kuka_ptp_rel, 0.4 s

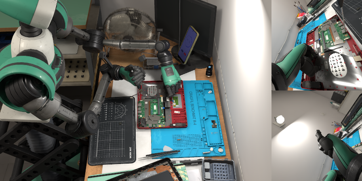R joints 39 -5 -79 80 97 110 -2, 467 66 219, 93 8 35, 5 -99 11, 0, tips 54 100 77, 23 46 56, 5 44 53, -12 42 46, -29 40 43. L joints 41 23 -29 79 65 -76 -55, 547 111 9, 1 -2 -100, -26 96 -2, 1, tips 18 -35 107, 18 -59 108, 6 -43 74, -10 -40 66, -22 -39 60. Torso joints 224. Base. Camera 439 -1183 1246, -2 73 -68, 100 -3 -6

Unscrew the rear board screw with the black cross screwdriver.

R: PTP_REL {A1 0.60, A2 0.90, A3 -1.25, A4 0.68, A5 1.37, A6 -0.36, A7 0.95}
L: PTP_REL {A1 -0.03, A2 -0.02, A3 -0.01, A4 -0.07, A5 0.00, A6 0.05, A7 -0.06}
L: GRIP(1.4)
